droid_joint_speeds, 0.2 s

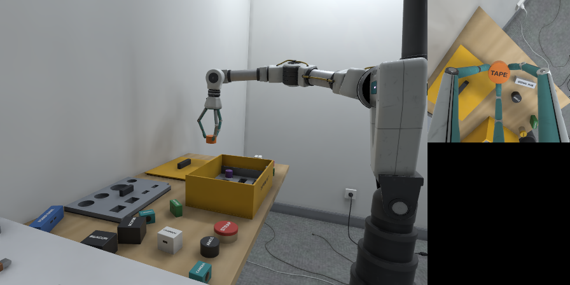R joints 110 40 -112 54 -80 82 -3, 728 -347 124, 9 -9 -99, -96 -27 -7, 47, tips 0 -29 199, 26 16 199, -25 14 199. Torso joints 281. Base. Camera 165 810 343, 42 -89 -19, -90 -43 2

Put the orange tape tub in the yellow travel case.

[0.19, 0.12, 0.10, 0.86, -0.04, 0.07, 0.06, 0.82, 0.000, 0.000, 0.000, 0.000, 0.000, 0.000, 0.000, 0.000, 0.000, -0.001, 0.000, 0.000, 0.00]
